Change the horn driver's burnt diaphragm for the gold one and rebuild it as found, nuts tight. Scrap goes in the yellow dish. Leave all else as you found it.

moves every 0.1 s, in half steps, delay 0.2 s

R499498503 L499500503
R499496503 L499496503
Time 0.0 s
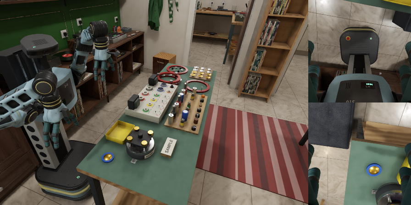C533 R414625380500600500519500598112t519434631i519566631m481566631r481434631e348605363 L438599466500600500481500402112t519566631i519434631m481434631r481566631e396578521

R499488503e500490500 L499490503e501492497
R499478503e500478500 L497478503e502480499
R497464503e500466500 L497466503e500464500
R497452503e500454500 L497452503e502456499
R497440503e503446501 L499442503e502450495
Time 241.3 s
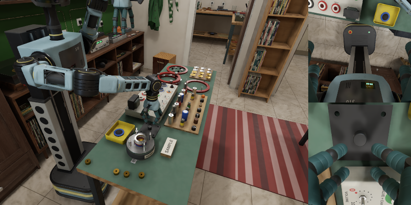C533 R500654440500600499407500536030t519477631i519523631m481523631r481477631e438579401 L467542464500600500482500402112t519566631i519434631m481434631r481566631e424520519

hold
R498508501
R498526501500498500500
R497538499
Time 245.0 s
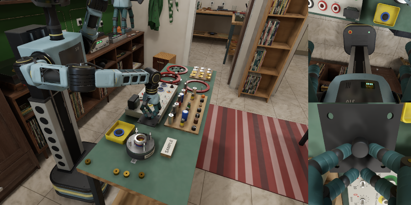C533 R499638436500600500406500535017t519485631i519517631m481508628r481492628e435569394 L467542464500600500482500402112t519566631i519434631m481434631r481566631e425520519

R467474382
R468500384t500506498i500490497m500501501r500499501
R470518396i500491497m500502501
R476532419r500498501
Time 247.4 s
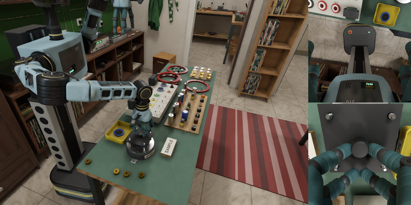C533 R491643405500600500406500534017t519484631i519517631m481508628r481492628e422571374 L467542464500600500482500402112t519566631i519434631m481434631r481566631e425520519

Ri500493497
Ri500491497m500501500r500499500
Rt500508497i500487495m500496498r500504498
R498500501t500507498i500489496m500495498r500505498
Rt500502500i500496499m500499500r500501500
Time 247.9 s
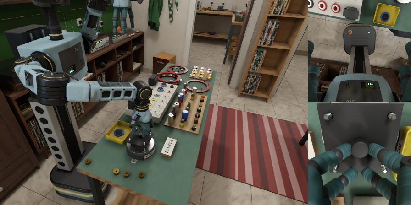C533 R490643405500600500406500534016t519484631i519517631m481510628r481490628e422571374 L467542464500600500482500402112t519566631i519434631m481434631r481566631e425520519

Rt500498500i500501500m500504501r500496501
Rt500496500i500504500m500506501r500494501
Rt500495500i500505500m500508501r500492501
R499498503t500495500i500505500m500509502r500492502
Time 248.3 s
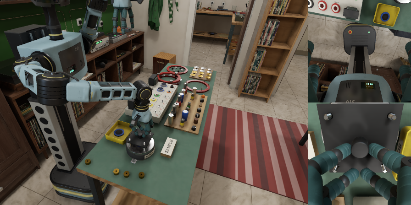C533 R490643405500600500406500534020t519482631i519519631m481511628r481489628e422571374 L467542464500600500482500402112t519566631i519434631m481434631r481566631e425520519

Rt500497500i500502500m500508502r500492502
Rm500506502r500494502
Rr500496501
hold
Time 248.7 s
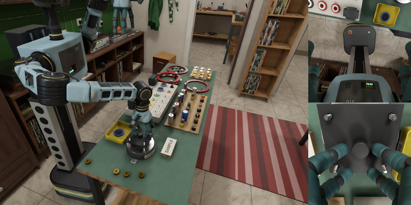C533 R490644405500600500406500534029t519478631i519523631m481519630r481481630e422571374 L467542464500600500482500402112t519566631i519434631m481434631r481566631e425520519

R498494501r500498500
R498476501m500501500
R495456498500498500500t500499500i500501500m500502500r500498500
R478444478500480500500
R458444453500458500500
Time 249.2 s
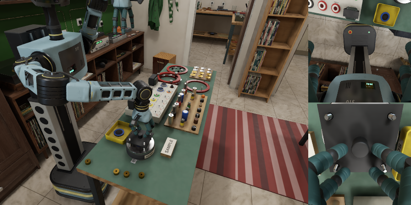C533 R491642405500600500406500534029t519478631i519523631m481521631r481478631e422570374 L467542464500600500482500402112t519566631i519434631m481434631r481566631e425520519

R436456425500438500500
R421474407501426502500
R414496399499422503500
R413516397499420503500
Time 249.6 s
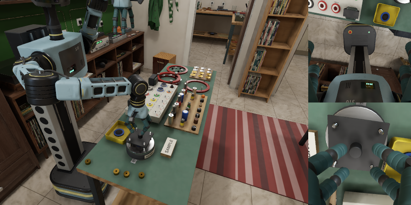C533 R484633397501600500401501512031t519477631i519523631m481523631r481477631e411568365 L467542464500600500482500402112t519566631i519434631m481434631r481566631e425520519

R417540402498420501500
R422560411499420503500
R436584427499422503500
R450598443499424503500
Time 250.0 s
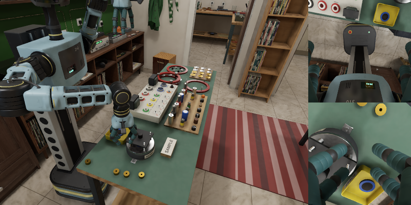C533 R470637380501600500406501467031t519477631i519523631m481523631r481477631e395572357 L467542464500600500482500402112t519566631i519434631m481434631r481566631e425520519

R468600464500432500500e481524494
R480590479500444500500e497516499
R489560493499464498500
hold
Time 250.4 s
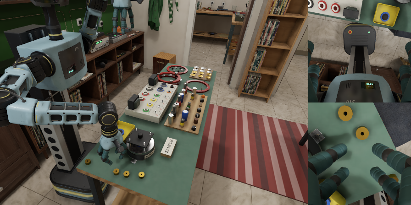C533 R462652371500600500427500432031t519477631i519523631m481523631r481477631e391577355 L467542464500600500482500402112t519566631i519434631m481434631r481566631e425520519

hold
R499500503500498500500
hold
hold
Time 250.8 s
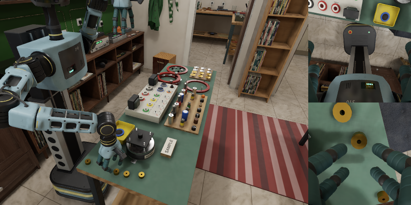C533 R461658370500600500435500424031t519477631i519524631m481523631r481477631e391577355 L467542464500600500482500402112t519566631i519434631m481434631r481566631e425520519

hold
R499510503
R499524503
R499532503
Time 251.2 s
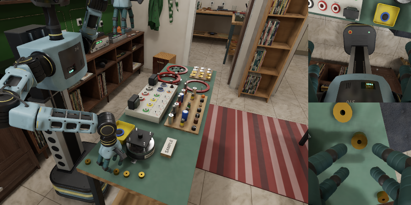C533 R462658370500600500436500423031t519477631i519524631m481523631r481477631e391577355 L467542464500600500482500402112t519566631i519434631m481434631r481566631e425520519

R499532503
R499526503
R499518503
R499510503
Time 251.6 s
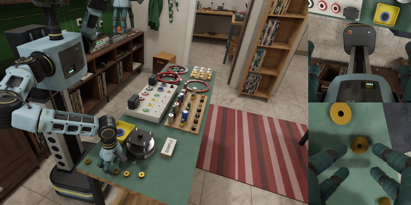C533 R462663370500600500436500424031t519477631i519524631m481523631r481477631e393579356 L467542464500600500482500402112t519566631i519434631m481434631r481566631e425520519

hold
hold
Rt500506500i500495500m500495500r500504500
hold
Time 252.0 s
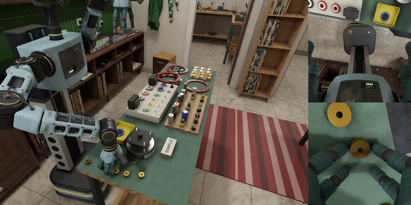C533 R462665370500600500436500424031t519477631i519524631m481523631r481477631e393579356 L467542464500600500482500402112t519566631i519434631m481434631r481566631e425520519

Rt500506500i500495500m500495500r500504500
Ri500495500m500496500r500504500
Ri500498500m500499500r500501500
Rt500505498i500492497m500494498r500506498
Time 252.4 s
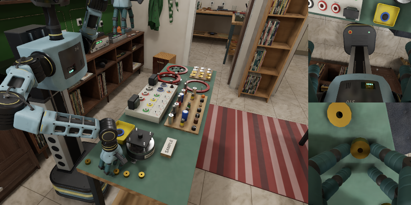C533 R462665370500600500436500424021t519482632i519519631m481517631r481481631e393579356 L467542464500600500482500402112t519566631i519434631m481434631r481566631e425520519

Rt500509496i500486495m500488495r500511496
Rt500511495i500483493m500485494r500514494
Rm500489496r500510496
R498490501t500511497i500482494r500506498
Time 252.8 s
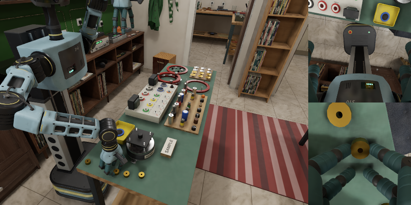C533 R462665370500600500436500424018t519484630i519518631m481507627r481491628e393579356 L467542464500600500482500402112t519566631i519434631m481434631r481566631e425520519

R498482501
R498472501i500483493
R499468503t500510496i500484494m500498499r500503499
R497474503t500507497i500488495m500501500r500499500
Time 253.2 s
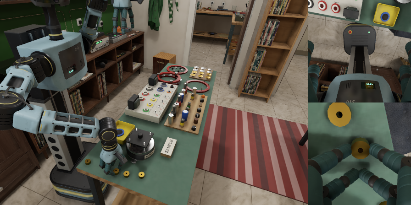C533 R462663370500600500435500424018t519484631i519518631m481505627r481493627e393579355 L467542464500600500482500402112t519566631i519434631m481434631r481566631e425520519

Rt500506498i500490496m500503501r500497501
Rt500505499i500492498m500504502r500496502
Ri500490497m500502501r500498501
Rt500507498i500489496m500501500r500500501
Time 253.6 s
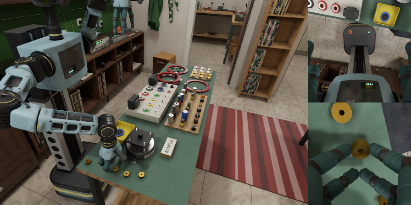C533 R462660370500600500436500424019t519484631i519519631m481508628r481490628e392578355 L467542464500600500482500402112t519566631i519434631m481434631r481566631e425520519

Rt500506498i500490497
R499488503t500505498i500492497m500502500r500498500
R501468504t500504499i500493498m500503501r500497501
R505442509499502498500i500494498r500496501
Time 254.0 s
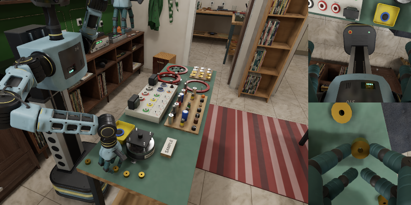C533 R462660370500600500436500424019t519484631i519519631m481509628r481490629e392578355 L467542464500600500482500402112t519566631i519434631m481434631r481566631e425520519

R512420517t500505498i500491497m500499500r500500499
R524408532500504500500t500506498i500490497r500502499
R538402548500504500500
R552408562499504503500t500507498i500488496m500497499r500503499e559464524
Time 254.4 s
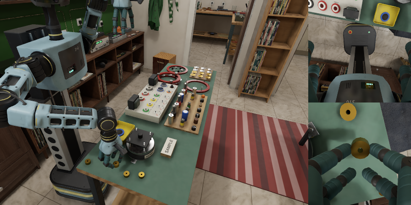C533 R464649372501600500435500424019t519484631i519519631m481510629r481488629e391576355 L467542464500600500482500402112t519566631i519434631m481434631r481566631e425520519

R564420575500504500500r500503499e575462533
R572434585500504500500i500489496r500502499
R577450592500506500500t500506498m500501500r500500501
R580466595t500505498i500491497r500498501
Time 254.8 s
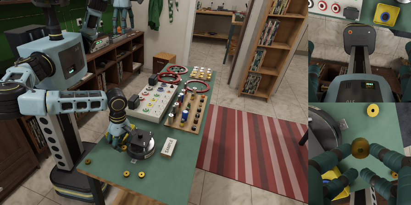C533 R473636383500600500433500426019t519484631i519519631m481508628r481491628e401570359 L467542464500600500482500402112t519566631i519434631m481434631r481566631e425520519

R583480598500504500500i500492497m500502501r500497501
R580496595499504498500m500502501
R574510591499504498500i500491497m500501500r500499500
R561526576t500507498i500488496m500498499r500503499
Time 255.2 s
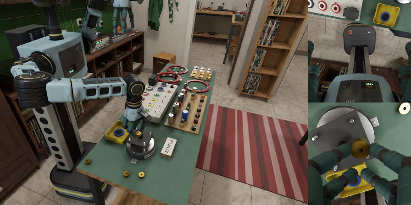C533 R487632398499600500431499428019t519484631i519519631m481509629r481489629e417568370 L467542464500600500482500402112t519566631i519434631m481434631r481566631e425520519

R545536556501502497500t500508497i500486495m500496498r500505498
R527536535501502497500t500509497m500495498r500505498
Rm500497499
Rt500508498r500501500
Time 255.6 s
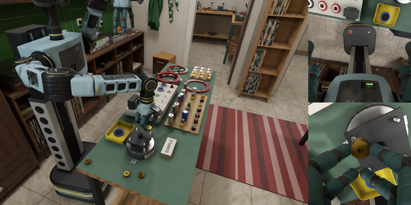C533 R496637408499600500430499429018t519484631i519518631m481507627r481492628e426570379 L467542464500600500482500402112t519566631i519434631m481434631r481566631e424520519

Rt500507498i500487496m500500501
Ri500488496r500499500
Rt500506498i500490497m500502501r500498501
R499500503t500505498i500492497m500504501r500496501
R501504502t500504499i500493498r500496502
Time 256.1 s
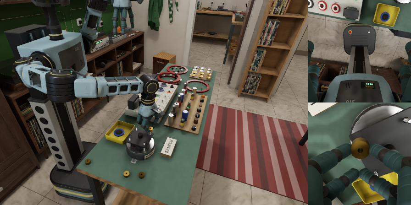C533 R497638409500600500430500429018t519484631i519518631m481507628r481491628e427571379 L467542464500600500482500402112t519566631i519434631m481434631r481566631e425520519

R501508502m500504501r500496501
R499512503t500505498i500491497m500501500r500499500
R499512503t500506498i500490497m500498499r500502499
R499512503t500507498i500489497m500497499r500503499
